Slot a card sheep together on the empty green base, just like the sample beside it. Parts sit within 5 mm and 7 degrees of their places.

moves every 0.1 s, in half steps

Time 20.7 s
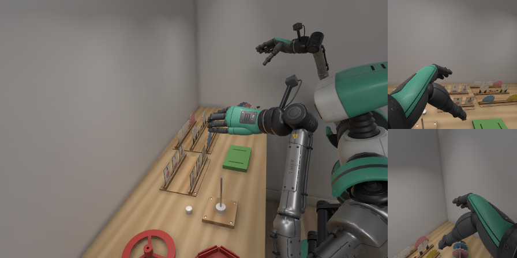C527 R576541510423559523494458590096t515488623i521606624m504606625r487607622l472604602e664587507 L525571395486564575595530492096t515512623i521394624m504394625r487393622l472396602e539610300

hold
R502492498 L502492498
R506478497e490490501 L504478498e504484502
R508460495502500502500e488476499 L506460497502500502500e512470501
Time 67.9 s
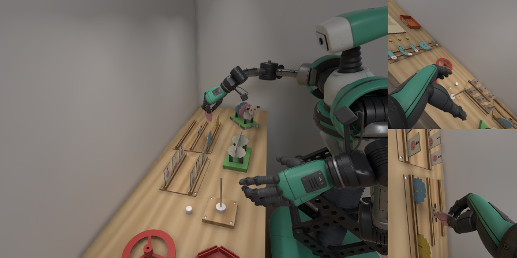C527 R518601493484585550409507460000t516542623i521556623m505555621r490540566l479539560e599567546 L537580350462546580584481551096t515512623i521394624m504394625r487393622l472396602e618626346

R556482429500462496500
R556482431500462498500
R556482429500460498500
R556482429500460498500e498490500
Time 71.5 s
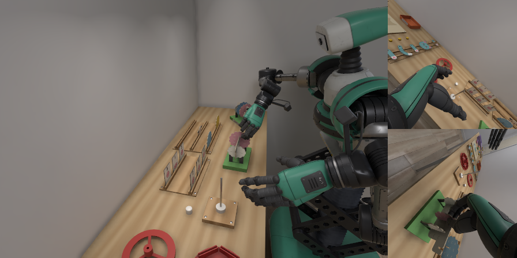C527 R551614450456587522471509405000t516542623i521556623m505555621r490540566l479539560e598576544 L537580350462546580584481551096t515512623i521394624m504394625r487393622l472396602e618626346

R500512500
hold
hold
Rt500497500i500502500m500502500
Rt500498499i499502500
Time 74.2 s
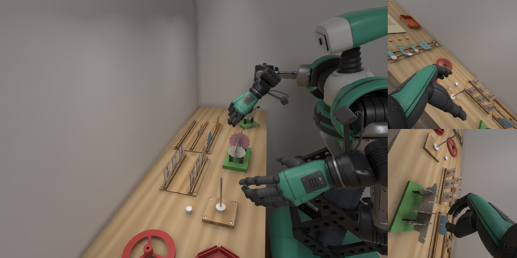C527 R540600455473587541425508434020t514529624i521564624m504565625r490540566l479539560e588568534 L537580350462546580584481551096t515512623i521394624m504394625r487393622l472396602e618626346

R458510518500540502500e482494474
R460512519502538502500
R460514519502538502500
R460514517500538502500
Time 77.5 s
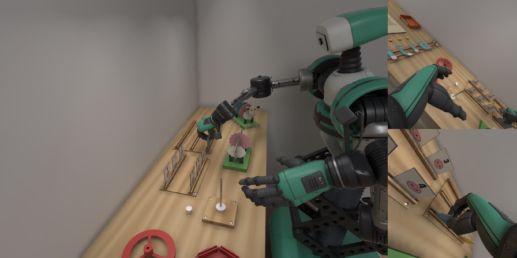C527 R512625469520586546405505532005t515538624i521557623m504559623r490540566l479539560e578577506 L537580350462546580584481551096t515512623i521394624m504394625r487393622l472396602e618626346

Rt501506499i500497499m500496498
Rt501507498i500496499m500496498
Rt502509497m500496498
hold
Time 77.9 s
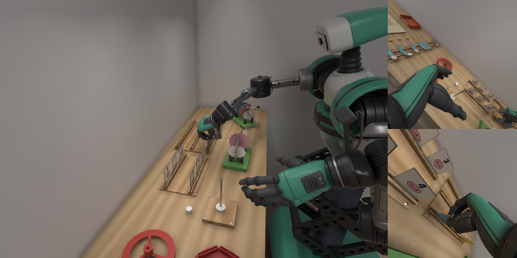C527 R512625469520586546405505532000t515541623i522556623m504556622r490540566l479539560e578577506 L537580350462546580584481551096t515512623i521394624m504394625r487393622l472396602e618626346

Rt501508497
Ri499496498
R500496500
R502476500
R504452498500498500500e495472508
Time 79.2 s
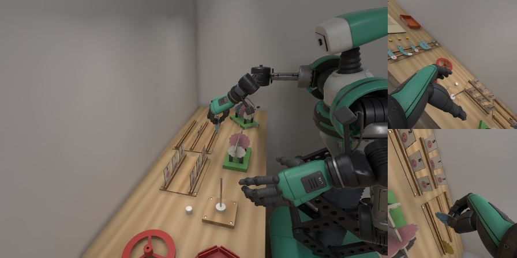C527 R524600460499586550401506487000t515542623i521556622m504555621r490540566l479539560e580567517 L537580350462546580584481551096t515512623i521394624m504394625r487393622l472396602e617626346

R538464473500460498500e510480523
R538464473500462498500
R538466473500462496500
R538466473500460496500
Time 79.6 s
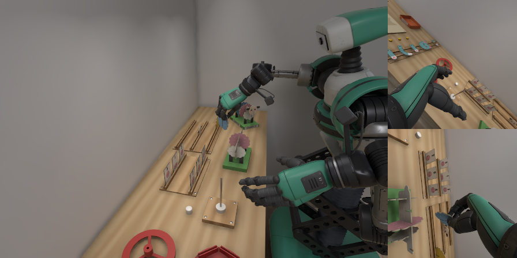C527 R531592454486586548409507460000t515542623i521556622m504555621r490540566l479539560e582563522 L537580350462546580584481551096t515512623i521394624m504394625r487393622l472396602e618626346

R538466473500460498500
R538466475500462498500
R540464475500462498500
R540466473500460498500
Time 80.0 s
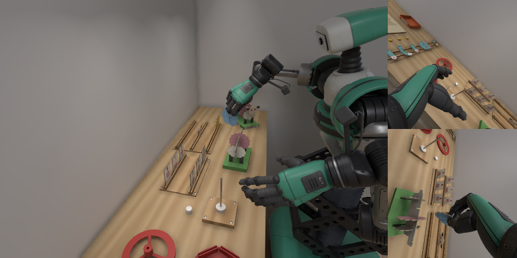C527 R539585449474586543424508436000t515542623i521556622m504555621r490540566l479539560e583562525 L537580350462546580584481551096t515512623i521394624m504394625r487393622l472396602e618626346

R541476471500460498500
R541488469500460498500
R536512475502460498500e507510515
R527534484502462498500
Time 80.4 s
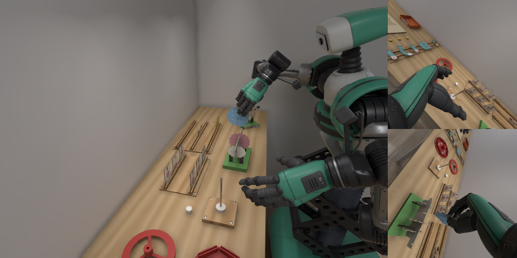C527 R546585443463586534446510417000t515542623i521556622m504555621r490540566l479539560e584562527 L537580350462546580584481551096t515512623i521394624m504394625r487393622l472396602e618626346

R515546493500466498500
R506546499500468498500
R502540502500474498500
R502534502500482500500
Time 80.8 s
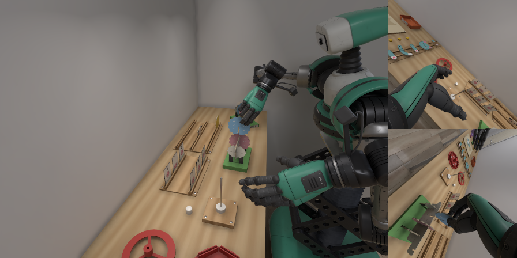C527 R548594442458587526464510407000t515542623i521556622m504555621r490540566l479539560e587569532 L537580350462546580584481551096t515512623i521394624m504394625r487393622l472396602e617626346

R502520500500490500500
R500508500
hold
hold
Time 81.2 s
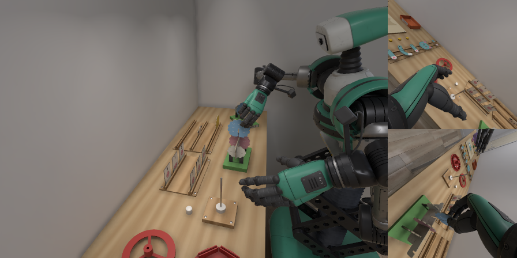C527 R548596442457587525467511406000t515542623i521556622m504555621r490540566l479539560e588571534 L537580350462546580584481551096t515512623i521394624m504394625r487393622l472396602e617626346

R500504500498502498500
R500508500496502498500
R500514500
R500516500
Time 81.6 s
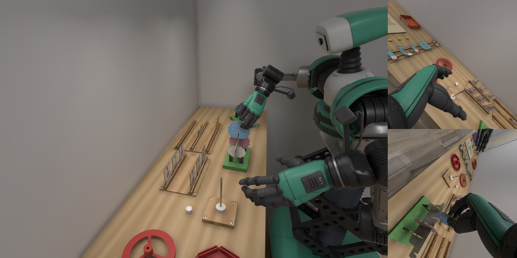C527 R548597442458587524466509406000t515542623i521556622m504555621r490540566l479539560e589572534 L537580350462546580584481551096t515512623i521394624m504394625r487393622l472396602e618626346

R500518500
R500520500
R502522500
R500524500
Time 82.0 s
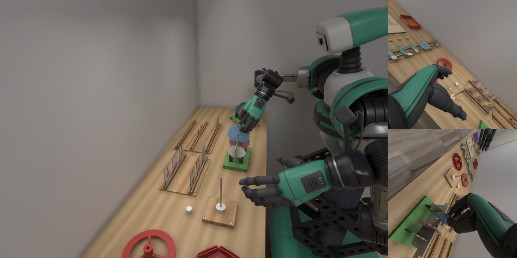C527 R548602442458587524466509406000t515542623i521556622m504555621r490540566l479539560e589574534 L537580350462546580584481551096t515512623i521394624m504394625r487393622l472396602e618626346

R500524500
R500522500
R502518500
R502514500
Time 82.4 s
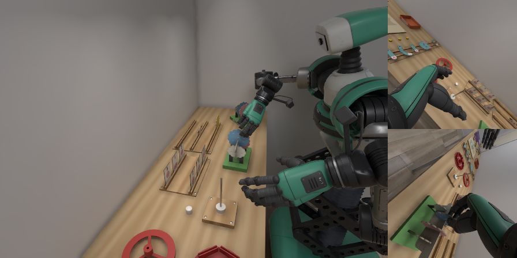C527 R548606442458587524466509406000t515542623i521556622m504555621r490540566l479539560e590577535 L537580350462546580584481551096t515512623i521394624m504394625r487393622l472396602e618626346

R500512500
R500512500
R500514500
R500518500
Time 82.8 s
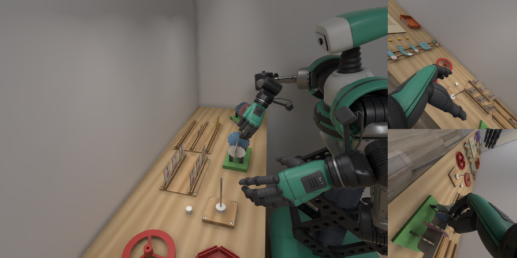C527 R548609442458587524466509406000t515542623i521556622m504555621r490540566l479539560e591578535 L537580350462546580584481551096t515512623i521394624m504394625r487393622l472396602e618626346

R500522500
R502522500
R502520500
R500520500
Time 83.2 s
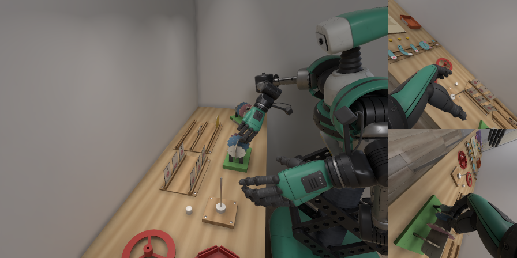C527 R548614442458587524466509406000t515542623i521556622m504555621r490540566l479539560e591580535 L537580350462546580584481551096t515512623i521394624m504394625r487393622l472396602e618626346

Re502500502
hold
hold
hold
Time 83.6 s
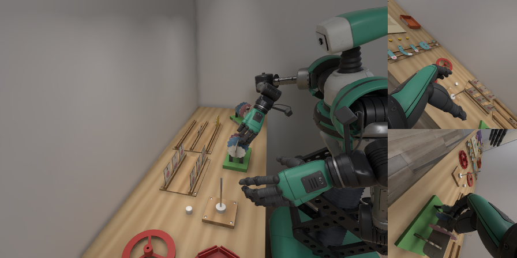C527 R548615442458588524466509406000t515542623i521556622m504555621r490540566l479539560e592580535 L537580350462546580584481551096t515512623i521394624m504394625r487393622l472396602e618626346

Rt499495501i500502500m500502500
Rt500496500i499502500
Rt501497500
R500500500t500496500i500502500m500502500
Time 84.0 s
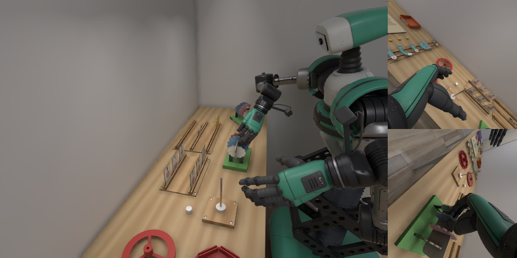C527 R548615442458588524466509406005t516538623i520558622m504557621r490540566l479539560e592580535 L537580350462546580584481551096t515512623i521394624m504394625r487393622l472396602e618626346

Rt499494501i500504501m500504502
Ri501504501m500504502
Rt499498501m500504502
Rm500504502
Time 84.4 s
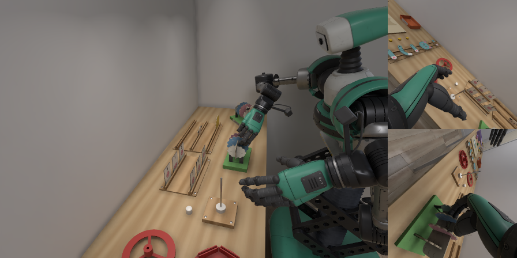C527 R548615442458587524466509406014t514533624i521562623m504562624r490540566l479539560e592580535 L537580350462546580584481551096t515512623i521394624m504394625r487393622l472396602e618626346

hold
hold
R500476500500502500500
R500450502500506500500
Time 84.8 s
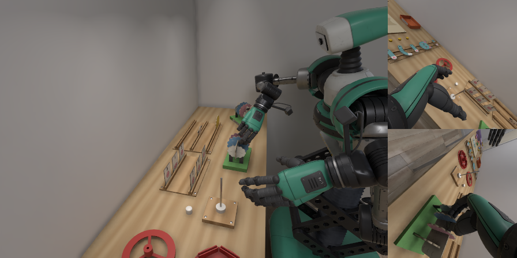C527 R548614442458588524466509407015t514533625i521562623m504564625r490540566l479539560e591580535 L537580350462546580584481551096t515512623i521394624m504394625r487393622l472396602e618626346

R495432506500518502500
R489432513500528502500
R475444528500536500500
R464462543498538500500
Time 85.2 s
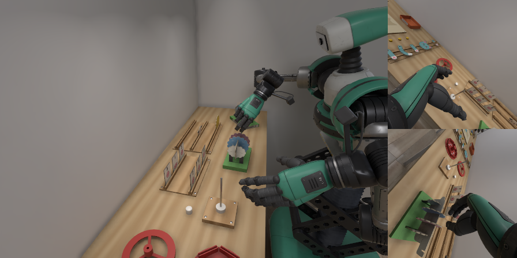C527 R544600447464587532447509416015t514533625i521562623m504564625r490540566l479539560e588574533 L537580350462546580584481551096t515512623i521394624m504394625r487393622l472396602e618626346

R457484553500538502500
R455498556500538502500e505488510
R457508556500538502500
R455514556500538502500
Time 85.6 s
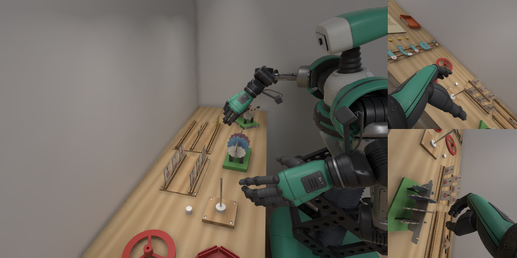C527 R535600458473587540426508433015t514533625i521562623m504564625r490540566l479539560e589572535 L537580350462546580584481551096t515512623i521394624m504394625r487393622l472396602e618626346

R455518554502538502500
R455520554502538502500
R457520555500538502500
R457520555500538502500
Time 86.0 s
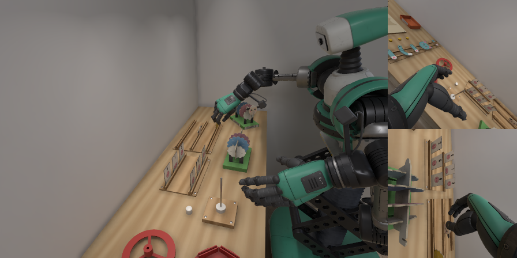C527 R526604470484587547410507456015t514533625i521562623m504564625r490540566l479539560e590573535 L537580350462546580584481551096t515512623i521394624m504394625r487393622l472396602e617626346

R457518555502538502500
R455518554502538502500
R455518554502538502500
R457520556500538502500e493498489
